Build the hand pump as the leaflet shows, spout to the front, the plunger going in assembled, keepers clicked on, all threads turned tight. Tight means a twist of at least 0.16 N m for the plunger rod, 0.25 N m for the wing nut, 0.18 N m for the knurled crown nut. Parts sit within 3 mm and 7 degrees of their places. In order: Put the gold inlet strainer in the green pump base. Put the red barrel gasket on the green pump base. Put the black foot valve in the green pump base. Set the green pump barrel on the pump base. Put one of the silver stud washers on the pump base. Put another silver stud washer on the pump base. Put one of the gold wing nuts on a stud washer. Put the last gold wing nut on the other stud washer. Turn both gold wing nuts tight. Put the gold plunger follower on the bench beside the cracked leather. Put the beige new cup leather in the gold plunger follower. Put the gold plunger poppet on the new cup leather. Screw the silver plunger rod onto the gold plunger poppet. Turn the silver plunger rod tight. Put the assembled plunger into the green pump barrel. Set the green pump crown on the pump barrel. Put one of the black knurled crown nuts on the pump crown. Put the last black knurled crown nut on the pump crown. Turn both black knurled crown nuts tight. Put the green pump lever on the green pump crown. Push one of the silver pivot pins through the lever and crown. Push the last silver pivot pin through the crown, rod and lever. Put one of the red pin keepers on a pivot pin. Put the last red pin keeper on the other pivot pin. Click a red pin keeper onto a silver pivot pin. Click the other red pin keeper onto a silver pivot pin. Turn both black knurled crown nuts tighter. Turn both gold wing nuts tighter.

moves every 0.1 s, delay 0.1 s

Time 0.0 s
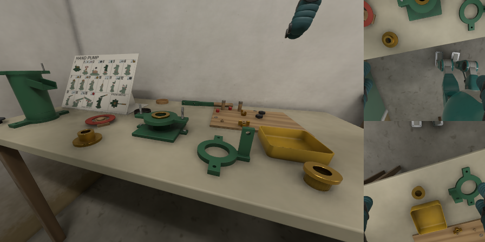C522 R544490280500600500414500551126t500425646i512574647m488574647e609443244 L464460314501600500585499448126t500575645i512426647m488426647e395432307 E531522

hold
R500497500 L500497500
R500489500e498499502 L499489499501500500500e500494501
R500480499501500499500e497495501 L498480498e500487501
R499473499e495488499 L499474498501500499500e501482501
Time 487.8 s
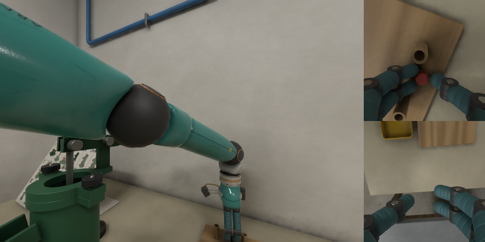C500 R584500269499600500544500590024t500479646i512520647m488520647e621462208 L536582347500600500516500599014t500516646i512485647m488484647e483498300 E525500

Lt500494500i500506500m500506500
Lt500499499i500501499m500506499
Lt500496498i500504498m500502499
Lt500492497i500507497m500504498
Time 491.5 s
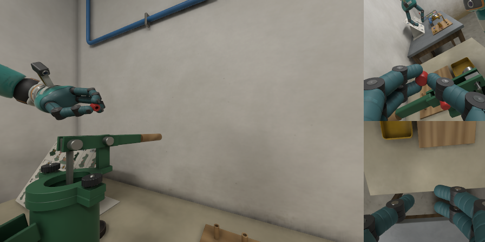C500 R584500269499600500544500590024t500479646i512520647m488520647e621462208 L447493323593518468464553423004t500511645i512490647m488490647e370457274 E525500

L465539487471499494500
L490535484478500495500
L514526481486501497500
L523514483493501499500
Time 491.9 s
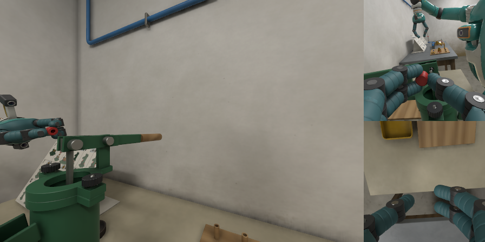C500 R584500269499600500544500590024t500479646i512520647m488520647e621462208 L433507316595496468470519407004t500511645i512490647m488490646e370461277 E525500

L520506489
L512501495
hold
L500500500
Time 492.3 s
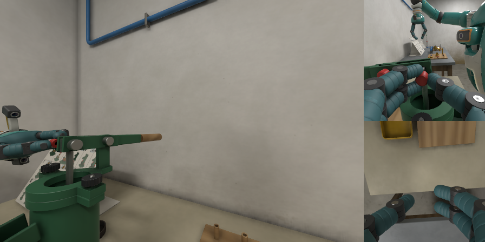C500 R584500269499600500544500590024t500479646i512520647m488520647e621462208 L441511311594493468469513406004t500511645i512490647m488490646e370462278 E525500

hold
hold
L502500500
L505499500
L505499499
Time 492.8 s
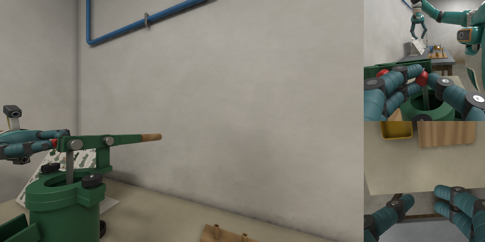C500 R584500269499600500544500590024t500479646i512520647m488520647e621462208 L441511311594493468469513406004t500511645i512490647m488490646e370462278 E525500

L504500498
L503500498
L502500499
L501500500
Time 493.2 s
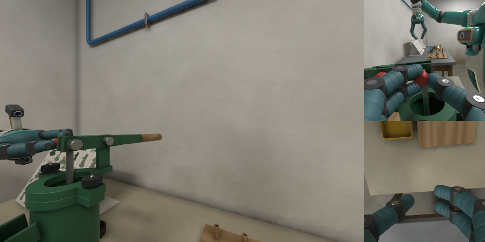C500 R584500269499600500544500590024t500479646i512520647m488520647e621462208 L443511310594493468469513406004t500511645i512490647m488490646e370462277 E525500

L501500500
L502500499
L503500499
L503500498
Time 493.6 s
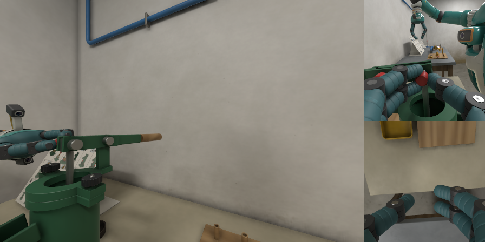C500 R584500269499600500544500590024t500479646i512520647m488520647e621462208 L443511310594493468469513406004t500511645i512490647m488490646e370462277 E525500

L503500498
L503500498
L503500498
L503500498
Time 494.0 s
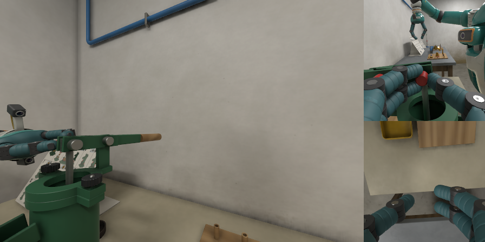C500 R584500269499600500544500590024t500479646i512520647m488520647e621462208 L445511309594493468469513406004t500511645i512490647m488490646e370462277 E525500

L503500499
L502500499
hold
hold
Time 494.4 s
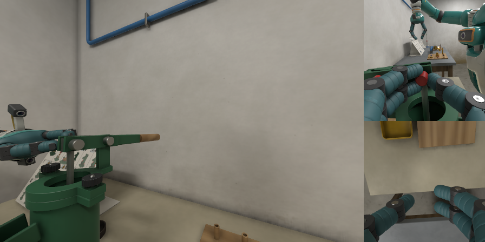C500 R584500269499600500544500590024t500479646i512520647m488520647e621462208 L446511309594493468469513406004t500511645i512490647m488490646e370462277 E525500

Lt500492497i500507497m500505498
Lt500497499i500503499m500502499
Lt500501500i500499500m500499500
Lt500502500i500498500m500498500
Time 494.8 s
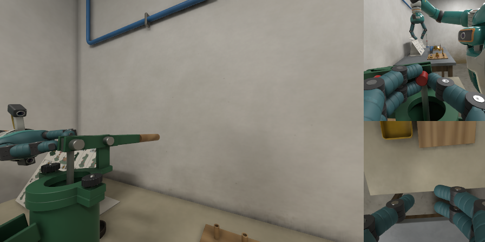C500 R584500269499600500544500590024t500479646i512520647m488520647e621462208 L446511309594493468469513406007t500512646i512488647m488489647e370462277 E525500

Lt500503500i500497500m500497500
Lt500504500i500496500m500496500
Lt500510500i500489500m500489500
Lm500491500
Li500493499m500491500
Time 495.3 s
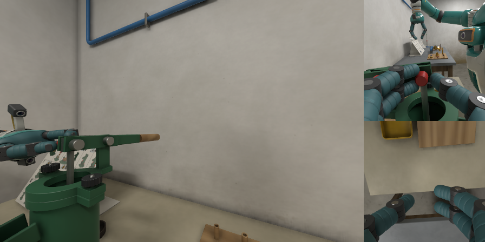C500 R584500269499600500544500590024t500479646i512520647m488520647e621462208 L446511309594493468469513406015t500517646i512484647m488485646e370462277 E525500

Li500498499m500497500
hold
hold
hold
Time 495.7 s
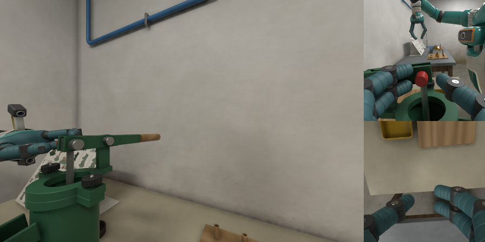C500 R584500269499600500544500590024t500479646i512520647m488520647e621462208 L446511309594493468469513406028t500523646i512478646m488478646e370462277 E525500

R493500502500506500500t500503500i500497500m500497500 L489500505t500495499i500503500m500504500
R484501504500513501500t500506498i500496499m500496499 L478500511502500501500i500504500
R474501507500521501500t500503500i500497500m500497500 L471497517511500504500m500504500
R467501509500527501500t500506498i500496499m500496499 L469493520521501506500t500499500i500501500m500501500
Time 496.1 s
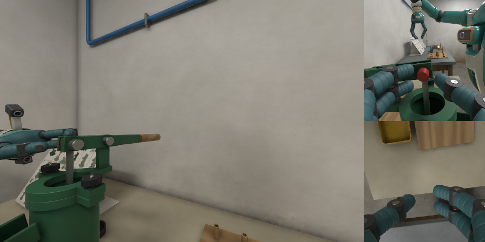C500 R579500270498600500556501583018t500482645i512518646m488517646e620462213 L439511312595495468469516406022t500520645i512481646m488481646e370462277 E525500

R463501510500531502500t500499500i500501500m500501500 L475490520529502508500t500496499i500502499m500503499
R461501511500533503500t500499500i500500501m500501500 L483489518533504509500t500499500i500501500m500501500
R460502511499534503500t500497501i500501501m500501501 L487488516533506510500t500496499i500503499m500504499
R460502511499534502500e482491526 L489488516533508510500t500501501i500501501m500500501
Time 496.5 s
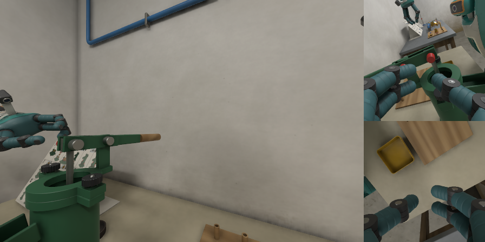C500 R562501275496600502587503549017t500483645i512517647m488517646e614460225 L429507320592522467461551423017t500517645i512482646m488483646e369458272 E525500

R460502511499534502500e481490525 L489488516533511510500t500498500i500501500m500501500
R460501511499535503500e480491525 L489488515532513511500t500502501i500500501m500499501
R460503511499535503500 L491490514530515511500
R460500511499534503500 L492490513529517510500
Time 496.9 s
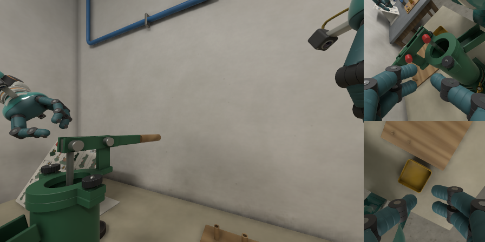C500 R547502280494600502600506505018t500482645i512517647m488517647e607457233 L425503327582548470443571458016t500516645i512483646m488483646e369456271 E525500

R460501511499534503500 L494492509528519508500
R460502511498534503500 L497494506527521507500
R459501511498534504500 L500496502526523507500
R460501511498534504500 L503498499525525506500
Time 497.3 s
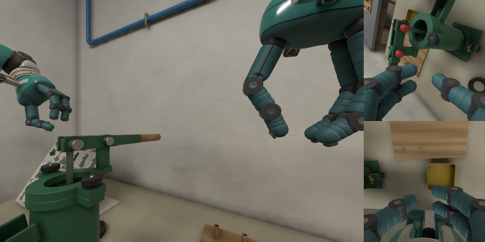C500 R529502285492600503589509455018t500482645i512517647m488517647e596453244 L422499331566570475429570509018t500518645i512483647m488483647e369455271 E525500

R460502511498534503500 L505500497523527504500
R460502511498534503500 L507501494522528504500
R460501511497534504500 L508502493521528504500
R461501511497534504500 L508502492519529504500
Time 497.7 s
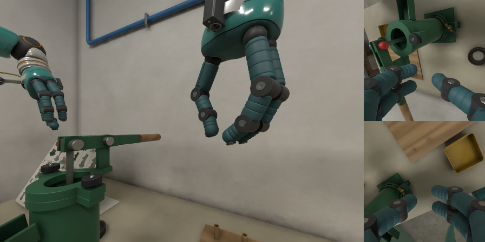C500 R510503290489599505554510416018t500482645i512517647m488517647e582450252 L424499330551583480439552560018t500518645i512483647m488483647e369454270 E525500

R460502511497534504500 L508502493518530504500
R460502511497534504500 L508503493517531504500
R459502512497534504500 L508503492515532505500
R458504512497532504500 L508502492514532505500
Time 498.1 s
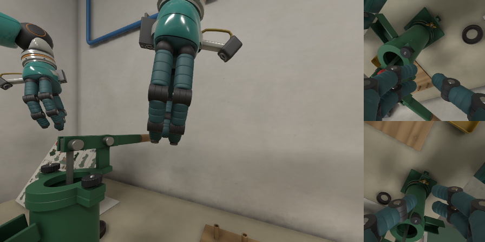C500 R493504295486599506505506400018t500482645i512517647m488517647e566447258 L427501326538591485472527592018t500518645i512483647m488483647e369453269 E525500

R457507513497528504500 L509503492513532506500
R459509514497523503500 L511504492512532506500
R469511511499513502500 L516507490510530506500
R480510508 L520510488508526505500
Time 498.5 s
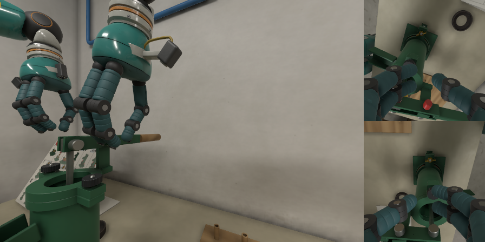C500 R474507301485599506462500407018t500482645i512517647m488517647e548448261 L431502323523597490519506598018t500518645i512483647m488483647e370453271 E525500

R492506505 L521511489504516503500
R498502501500500500500 L518511491
L510507495
hold
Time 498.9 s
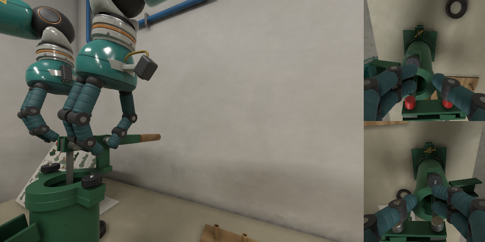C500 R468509303484598507459500409018t500482645i512517647m488517647e542450262 L439507318515599492543500590018t500518645i512483647m488483647e372454275 E525500

hold
L500500500500500500500
R500500501 L501500499
R496500503 L504502497
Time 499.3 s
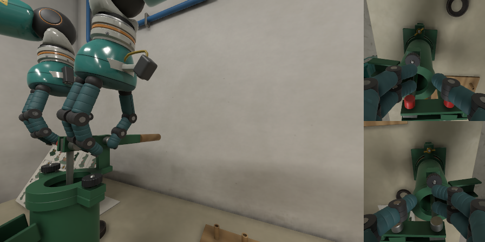C500 R468509303484598507459500409018t500482645i512517647m488517647e542450262 L440508318515599492543500590018t500518645i512483647m488483647e372454275 E525500

R492501505 L506505495
R492501505 L506504495
R494500503 L505501497
R496499502 L505500498
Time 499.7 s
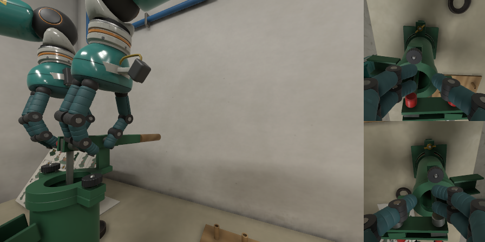C500 R466510305484599507459500409018t500482645i512517647m488517647e539451262 L442509316515599492543500590018t500518645i512483647m488483647e372454276 E525500

R496500502 L504500498
R495500503 L504500498
R495500503 L505500498
R495500503 L505500498
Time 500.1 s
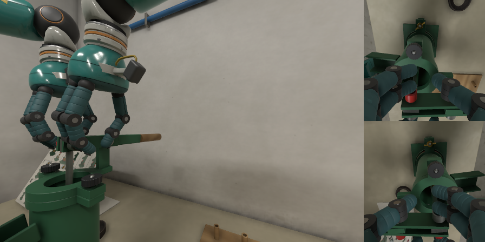C500 R464510306484599507459500409018t500482645i512517647m488517647e536451262 L444509315515599492543500590018t500518645i512483647m488483647e373454277 E525500

R493500503 L507500497
R491500503 L508500496
R490499503 L509500496
R490499503m500501500 L510500496
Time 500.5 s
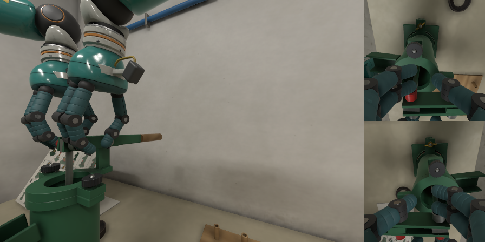C500 R463510306486599506460500408017t500482645i512517647m488516646e534452262 L444509315514599493543501590018t500518645i512483647m488483646e373454278 E525500

hold
hold
R493499501m500502501 L507500497
R496499500 L505500498
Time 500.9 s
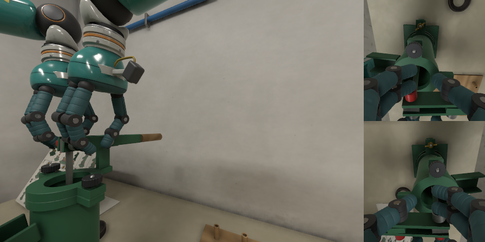C500 R463510306486599506460500408017t500482645i512517647m488516646e534452262 L445509315514599493544501590018t500518645i512483647m488482646e373454278 E525500

R499499499 L503500500m500501500
R501499498 L500500501
R503499498 L497500501
R505500498m500502501 L495500502
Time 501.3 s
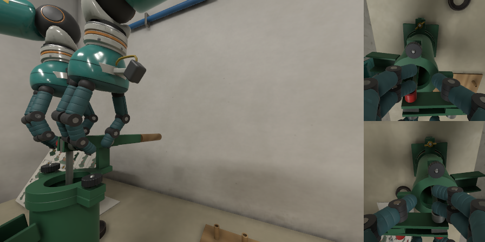C500 R464510305484599507460500409018t500482645i512517647m488517646e536451262 L444509315515599492544500590018t500518645i512483647m488482647e373454277 E525500

R508500500m500501500 L495500506
R510500503m500499500 L496500510
R513499513 L501500518
R516499522 L507499526
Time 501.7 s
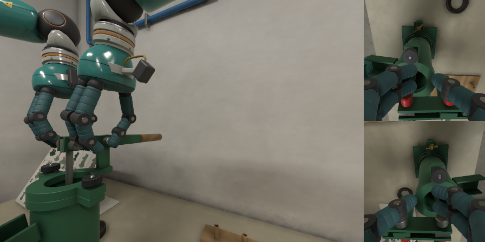C500 R468509306484598507459500409018t500482645i512517647m488518647e539451263 L443509318516598492543500590018t500518645i512483647m488483647e373454277 E525500

R516499526 L510499529
R514499525 L511499527
R508499515 L507499516
hold
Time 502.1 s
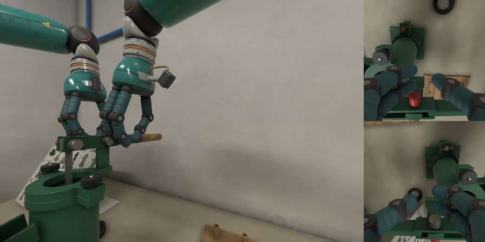C500 R474509317484598507459499409018t500482645i512517647m488517647e539453263 L447508330515598492543501590018t500518645i512483647m488483647e379456286 E525500

hold
hold
R496504502 L502503499
R492506504 L504504498
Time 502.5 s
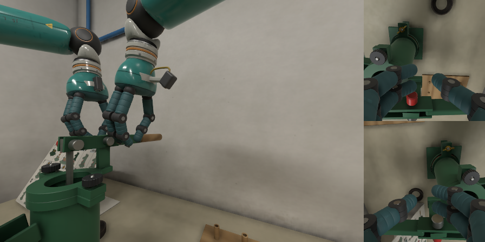C500 R474509317484598507459500409018t500482645i512517647m488517647e539454263 L447508330515598492543500590018t500518645i512483647m488483647e379457287 E525500

R492504503 L504503497
R494501502 L504500497
R496500502 L505500498
R496500502 L505500498
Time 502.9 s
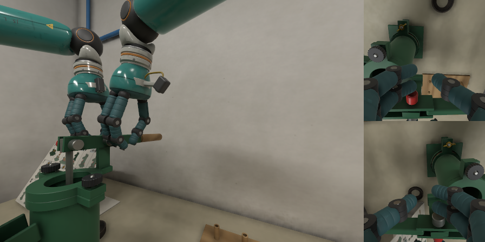C500 R471511319484599507459500409018t500482645i512517647m488517647e534456263 L449509329515599492543500590018t500518645i512483647m488483647e380457288 E525500

R494500503 L504500499
R493500503 L503500499
R494499503 L504500498
R492499503 L506500497
